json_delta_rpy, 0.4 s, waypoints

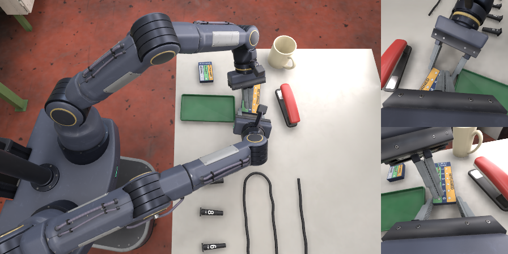R 595 325 18, 0 77 -63, 100 0 0, 60. L 582 341 48, 26 -58 -78, -91 -41 0, 0. Camera 457 -78 885, -6 35 -94, 99 16 0

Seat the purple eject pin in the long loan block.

{"right": {"position": {"x": 0.0, "y": 0.3, "z": -0.4}, "rotation": {"roll": 0.3, "pitch": -0.1, "yaw": 0.5}, "grip": 0.45}, "left": {"position": {"x": 0.0, "y": 0.0, "z": -6.0}, "rotation": {"roll": 0.2, "pitch": 0.0, "yaw": 0.2}}}
